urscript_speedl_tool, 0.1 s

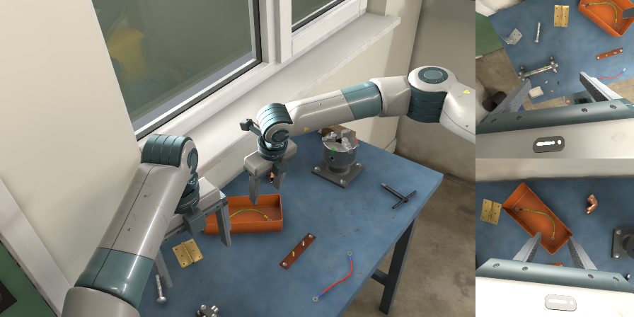R 1 791 773, -12 98 16, 80 0 60, 70. L -141 659 476, 0 100 0, 78 0 62, 128. Camera 903, -6 65 76, 100 9 0

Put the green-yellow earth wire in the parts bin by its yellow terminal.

speedl(in_tool([-0.064, 0.033, -0.116, 0.00, 0.00, 0.00]), a=5) # right
rq_move(35) # right
speedl(in_tool([0.000, 0.000, 0.000, 0.00, 0.00, 0.00]), a=5) # left
rq_move(0) # left
